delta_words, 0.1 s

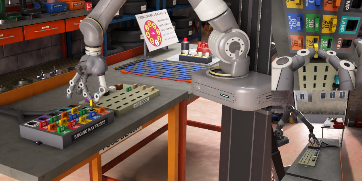R -175 493 1543, -6 100 4, -84 -7 54, 4, tips 0 -16 175, 30 95 177, 0 11 177, -30 95 177. Base. Camera 563, 0 29 96, 100 2 0

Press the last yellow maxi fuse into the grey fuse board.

R left 4 down 9 near 5 tipaway 0 close 4t500510496i500500500m500485493r500500500 B500500500
